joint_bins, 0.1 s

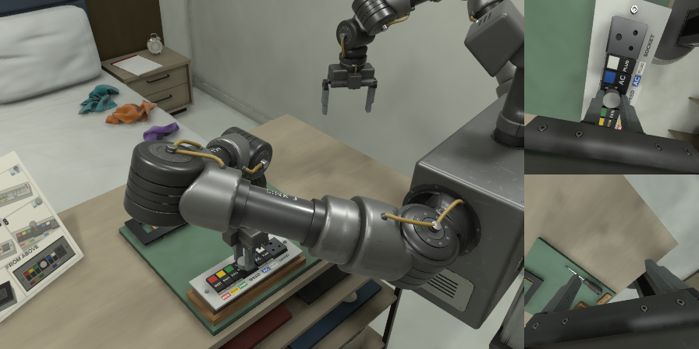R joints 137 19 -130 105 -58 37 -151, 511 -189 251, 0 0 -100, -62 -78 0, 110. L joints 113 43 -119 130 -70 5 79, 415 290 89, 0 0 -100, -100 7 0, 27. Torso joints 685. Base. Camera -124 779 848, 57 -58 -59, -71 -70 0

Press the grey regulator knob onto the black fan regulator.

128 128 128 128 128 128 128 255 128 128 128 128 128 128 128 156 128 128 128 128
